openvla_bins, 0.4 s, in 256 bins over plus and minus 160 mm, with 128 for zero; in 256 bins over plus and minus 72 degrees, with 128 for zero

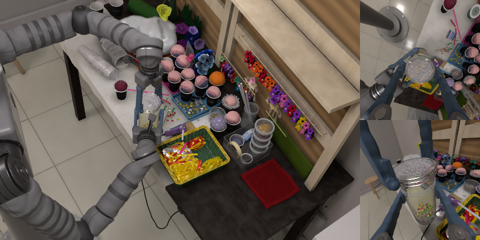R -116 -23 1635, -1 -56 83, 100 5 5, 77. L -111 -68 1567, -7 61 79, 68 -56 48, 82. Camera 2234, 7 -61 -79

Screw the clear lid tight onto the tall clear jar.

128 128 128 128 128 128 139 127 133 135 128 128 128 152
